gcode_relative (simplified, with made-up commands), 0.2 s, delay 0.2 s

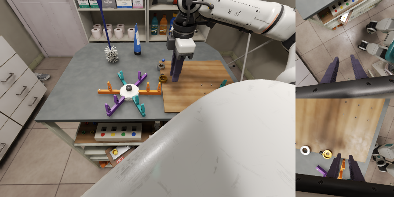R 360 -409 105, 1 0 -100, -79 61 -1, 27. L 359 180 177, 0 0 -100, -88 -48 0, 40. Base. Head -42 50. Camera 127 -52 456, 47 -43 -77, -67 -74 0

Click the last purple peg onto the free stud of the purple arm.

T1 G91 G1 X-31.1 Y-34.9 Z-1.5 A0.1 B-0.2 C0.5 S26.6
